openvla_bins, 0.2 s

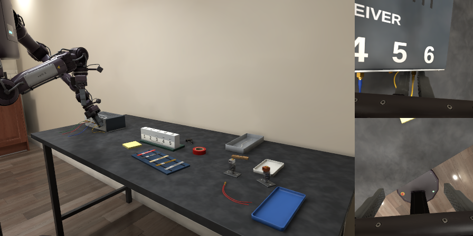R -438 -79 1123, 2 98 21, 36 19 -91, 110. L -489 45 1526, 50 86 10, 66 -30 -69, 14. Base. Camera 406, -3 -98 -21

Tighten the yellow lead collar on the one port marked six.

128 128 128 128 128 128 255 128 128 128 128 128 128 0 128 128 128
